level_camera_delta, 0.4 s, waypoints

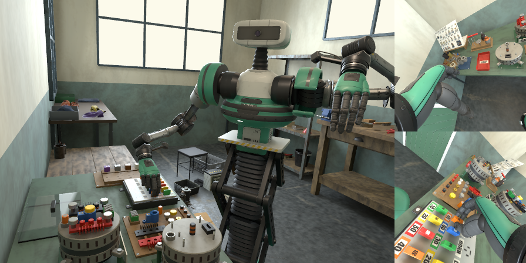R -145 497 1020, 7 99 -8, 45 -11 -88, 9, tips 16 36 123, 24 60 126, 6 60 125, -10 43 56, -22 42 51. L 370 115 690, 0 100 0, 49 0 87, 96, tips 15 12 123, 21 -106 124, 4 -106 125, -13 -107 122, -28 -104 102. Base. Camera 554, 1 22 97, 100 -6 0

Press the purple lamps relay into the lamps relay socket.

R499482502500500500513t499489501i500504500m500505501r500498505l501497506 L500500500 B500500500
